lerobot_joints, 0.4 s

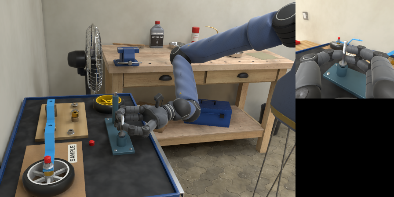R joints 45 56 -89 130 50 -31 123, 744 -132 80, 93 37 3, 37 -93 7, 4, tips 0 -15 158, 15 12 159, -15 11 160. Torso joints 733. Camera 910 666 531, -27 -87 -40, -96 28 5
{"j1.pos": 45.4, "j2.pos": 56.1, "j3.pos": -88.6, "j4.pos": 129.6, "j5.pos": 50.0, "j6.pos": -31.1, "j7.pos": 123.5, "grip.pos": 3, "thumb_x.pos": 0.0, "thumb_y.pos": -15.1, "thumb_z.pos": 158.2, "index_x.pos": 15.2, "index_y.pos": 12.3, "index_z.pos": 159.0, "middle_x.pos": -15.2, "middle_y.pos": 10.7, "middle_z.pos": 160.3, "t1.pos": 733.0}

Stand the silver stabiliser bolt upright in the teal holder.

{"j1.pos": 45.3, "j2.pos": 56.1, "j3.pos": -88.6, "j4.pos": 129.3, "j5.pos": 49.9, "j6.pos": -30.8, "j7.pos": 123.6, "grip.pos": 0, "thumb_x.pos": 0.0, "thumb_y.pos": -9.6, "thumb_z.pos": 154.8, "index_x.pos": 15.2, "index_y.pos": 8.5, "index_z.pos": 156.8, "middle_x.pos": -15.2, "middle_y.pos": 5.4, "middle_z.pos": 157.5, "t1.pos": 733.0}
